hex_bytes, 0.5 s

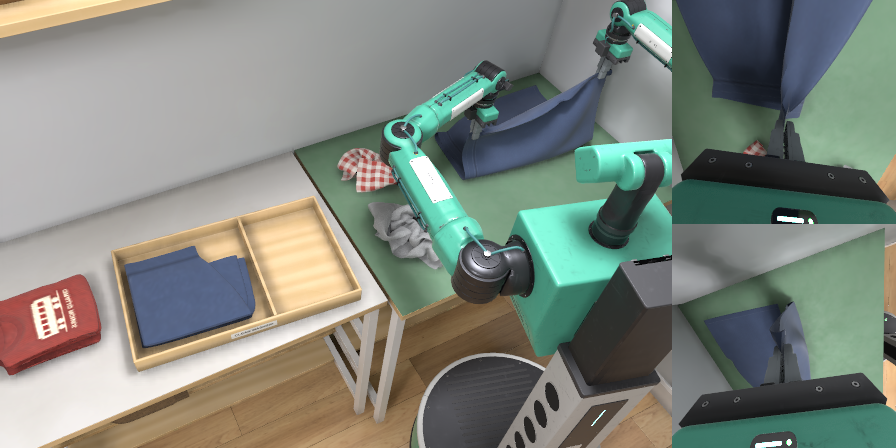R 830 1108 1545, 0 100 1, 32 1 -95, 3. L 450 1233 1401, 1 100 -1, 38 -1 -92, 3. Base. Camera 2166, 2 76 64, 100 -3 0

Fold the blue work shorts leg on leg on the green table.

7FA7FD7FE800800800F2E7FB7FE800800800800FAACD9723898
